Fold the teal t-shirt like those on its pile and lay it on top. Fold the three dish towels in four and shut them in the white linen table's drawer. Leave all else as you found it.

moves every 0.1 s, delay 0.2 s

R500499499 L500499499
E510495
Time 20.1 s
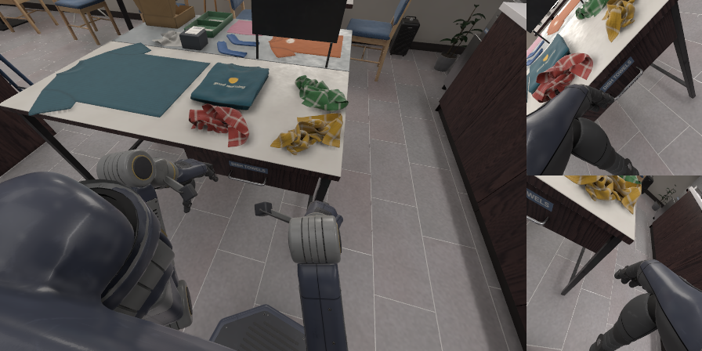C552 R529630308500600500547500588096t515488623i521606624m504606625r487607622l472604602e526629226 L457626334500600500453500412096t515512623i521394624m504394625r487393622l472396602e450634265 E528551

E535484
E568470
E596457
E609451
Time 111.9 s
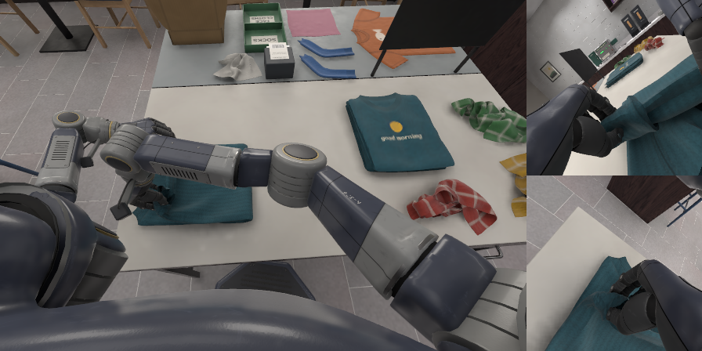C563 R431642300536593501407536496004t515540622i521559624m504560624r487557622l472559609e514585293 L427642346552585508416553486003t516457622i521439625m504440625r487444622l472443609e398606269 E508562

R500502499500500500500 L500501499500500500500
R501499499
hold
hold
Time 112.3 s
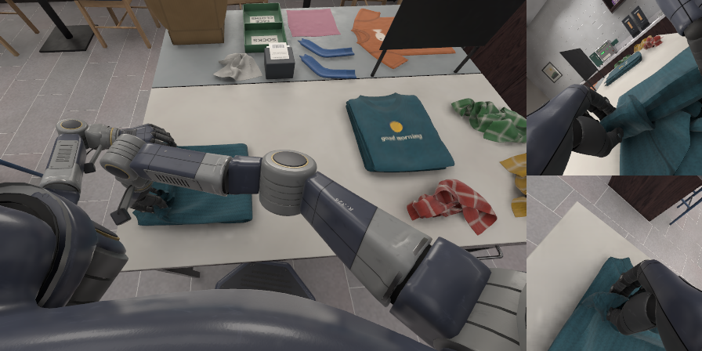C563 R429646300537593501407538497004t515540622i521559624m504560624r487556622l472559609e511585290 L425646346554584509417554487003t516457622i521439625m504440625r487444622l472443609e399606270 E508562

hold
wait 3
R499500499 L499501499
R497502498 L497502499
R494503498 L495503498
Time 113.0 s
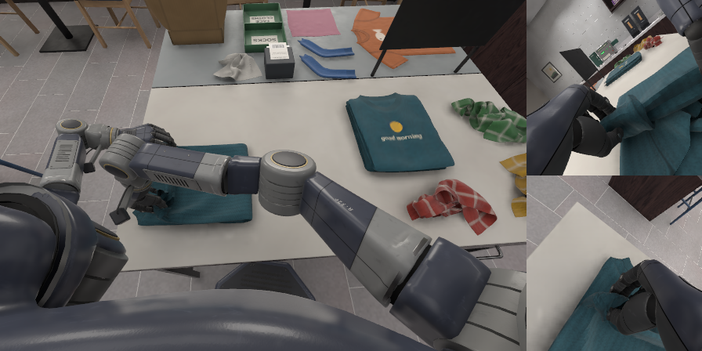C563 R429646300538593501407538497004t515540622i521559624m504560624r487556622l472559609e510585290 L425646346554584509417554487003t516457622i521439625m504440625r487444622l472443609e398606271 E508562

R493504498 L493504498
R492504498 L492504498
R492504498 L493504498
R494504498 L495503498
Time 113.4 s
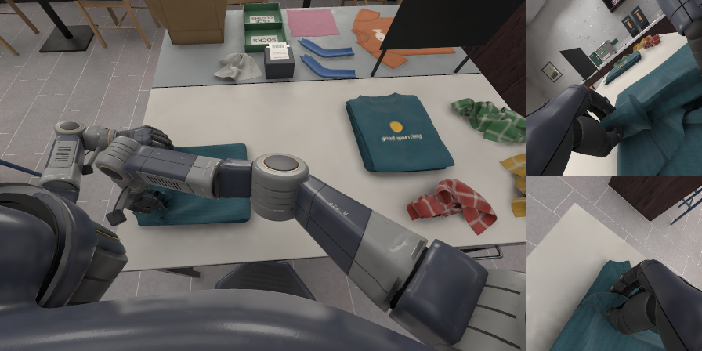C563 R427648300538593501407538497004t515540622i521559624m504560624r487556622l472559609e507584288 L423648346554584509417554487003t516457622i521439625m504440625r487444622l472443609e398605272 E508562

R496503499 L496502499
hold
hold
hold
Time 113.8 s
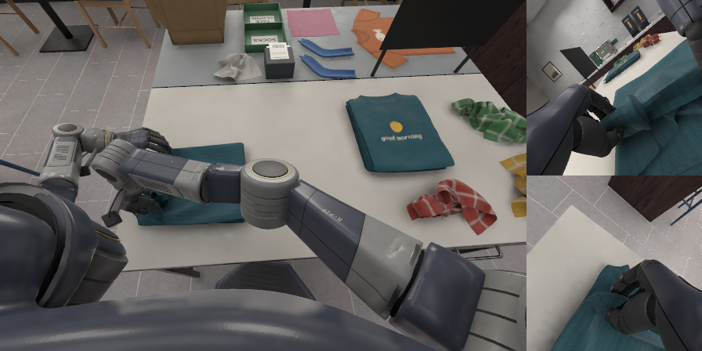C563 R423650300538593501407538497004t515540622i521559624m504560624r487556622l472559609e503583284 L420650346554584509417554486003t516457622i521439625m504440625r487444622l472443609e398605273 E508562

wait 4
R502498499
R502498499500500501500 L501498498500500501500
R501498498500500502500 L500497498500500502500t500494498i499508498r501500500l500499500
R501498498500500503500 L500497499500500502500t500504501i499502499m499500500r500496500l500494500
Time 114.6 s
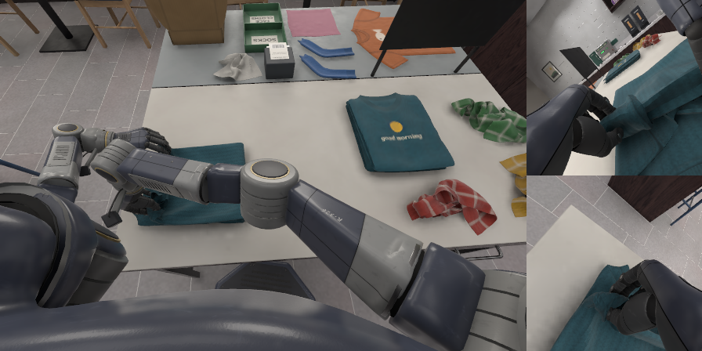C563 R423650300538593501407538497004t515540622i521559624m504560624r487556622l472559609e503583284 L420650346554584509417554486003t516457622i521439625m504440625r487444622l472443609e398604273 E508562

R501497499500500503500t501506498i500496499m500499500r500501500l500501500 L500497499500500502500t499511502i500499500m500498500r500493500
R500497499500500503500t500496501i500502500m500503500r500506500l500506500 L500497499499500502500t499512502i500497500m500497500r500493500l500493500
R500497499500500503500t500489502i500507501m500505501r500509500l500508500 L500496499499500503500t500513501i500494500m500494500r500493500l500493500
R500497499500500503500t500489502l501507500 L500496499500500503500t500506500i500497500m500497500r500497500l500495500
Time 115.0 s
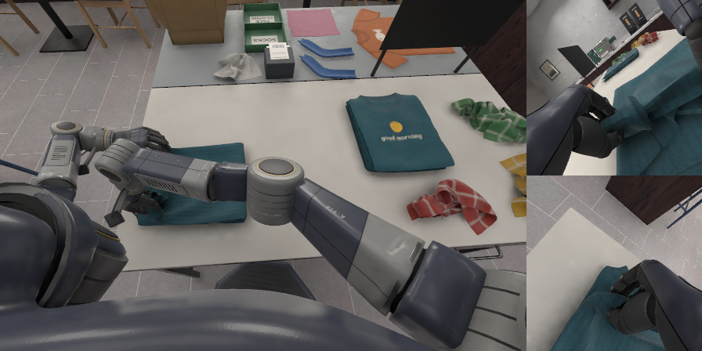C563 R423649300534594501406534496004t515540622i521559624m504560624r487557622l472559609e506584286 L419649345551585509416552486007t515462623i521440625m504440625r487441622l472439610e398604272 E508562

R500497498500500503500t500487502i500509501m500507501r500508500l501508500 L500497498500500502500t500506500i500494500m500494500r500494500l500494500
R501498498500500503500t500494500i500503500m500503500r500504500l500504500 L500497498500500502500t500502500i500496500m500496500r500496500
R501498499500500503500t500493500i500506500m500507500r500507500l500507500 L500497499500500502500t500505500i500494500m500493500r500493500l500493500
R501498499500500503500t500498500i500502500m500502500r500502500l500503500e504499504 L500497499500500502500t500503500i500497500m500497500r500497500l500496500
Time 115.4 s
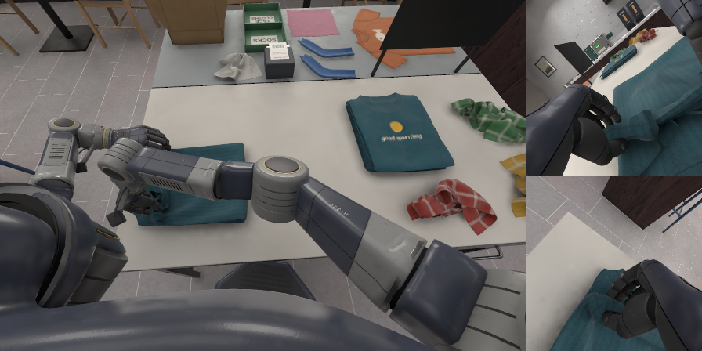C563 R422648300530595501405530496023t515528624i521566625m504566625r487566622l473568609e508585288 L419648345548587508414549486024t515473624i521434625m504434625r487434622l472432610e397604272 E508562

R500497499500500503500t500493500i500507500m500507500r500507500l500507500 L500496499500500503500t500507500i500494500m500494500r500494500l500494500
R500497499500500503500t500497500i500503500m500503500r500503500l500503500 Lt500504500i500497500m500497500r500497500l500497500
R501498499500500503500t500493500i500507500m500507500r500507499l500507500 L500497498500500502500t500507500i500493500m500493500r500493500l500493500
R501497499500500503500t500497500i500503500m500503500r500502499l500503500 L500497499499500502500t500503500i500497500m500497500r500497500l500497500
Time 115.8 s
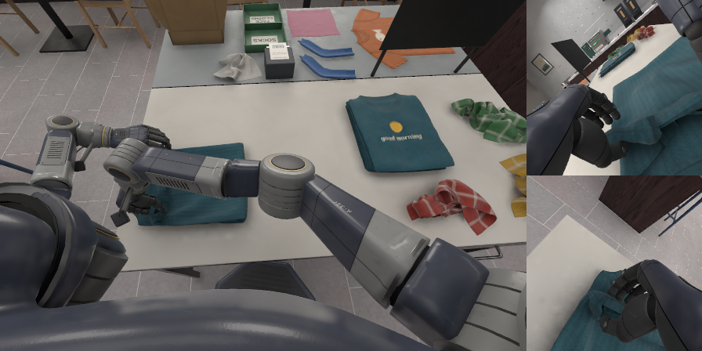C563 R422648300526597501403526496034t515522624i521571625m504571625r487572622l473574609e511586290 L418647345545589508412545486035t515478624i521428625m504428625r487428622l472425610e396603271 E508562

R501498499500500502500t500494500i500506500m500506500r500506500l500506500 L501497499499500502500t500505500i500495500m500495500r500495500l501495499
R500499498500500501500 L501498499i500497500
R501499499500500501500
R501499499 Ll500499500
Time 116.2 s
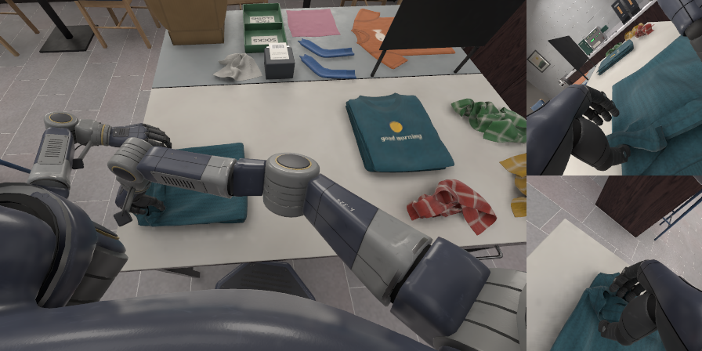C563 R422647300522598501402522496046t515517624i521578625m504578625r487578621l472580609e513588291 L418646345542590506411543485047t515484624i521423625m504422625r487422622l472420609e396603271 E508562

hold
hold
hold
hold
